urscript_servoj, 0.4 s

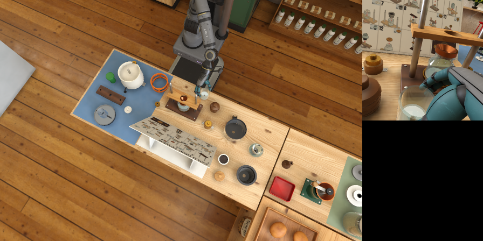R joints -2 -3 42 125 -59 31 131, 427 254 65, 27 46 -85, 86 -50 1, 59, tips 13 3 105, 18 75 106, 4 74 105. Torso joints 374. Base. Camera 953 410 1346, -23 -15 -96, -45 89 -3
servoj([-0.0263, -0.0467, 0.7280, 2.1813, -1.0321, 0.5339, 2.2786])
rq_move(69)
set_thumb([0.013, 0.003, 0.105])
set_index([0.018, 0.075, 0.106])
set_middle([0.004, 0.074, 0.105])
set_torso([0.374])
set_base([0.000, 0.000, 0.0000])

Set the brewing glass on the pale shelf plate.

servoj([-0.0259, -0.0467, 0.7283, 2.1811, -1.0308, 0.5339, 2.2774])
rq_move(107)
set_thumb([0.013, 0.010, 0.105])
set_index([0.018, 0.069, 0.106])
set_middle([0.003, 0.069, 0.105])
